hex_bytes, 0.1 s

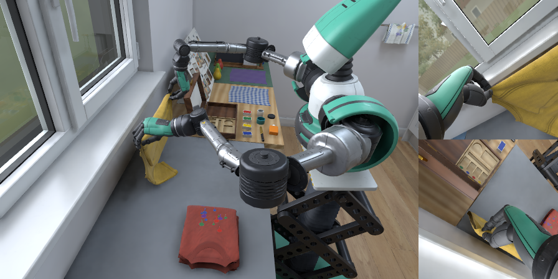R -147 532 1136, -67 74 9, 73 68 -8, 0, tips 14 36 124, 21 48 125, 8 50 126, -12 47 122, -28 49 109. L -196 530 761, -53 84 7, 83 54 -12, 0, tips 15 -44 121, 16 -58 126, 5 -57 126, -12 -50 122, -28 -52 109. Base. Camera 783, 2 56 83, 100 -4 0

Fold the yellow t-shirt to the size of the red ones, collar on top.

8028447737D080B80DFFF8008008008008008008008008008008008008008008008038397467C0804814FFF800800800800800800800800800800800800800800800800800800
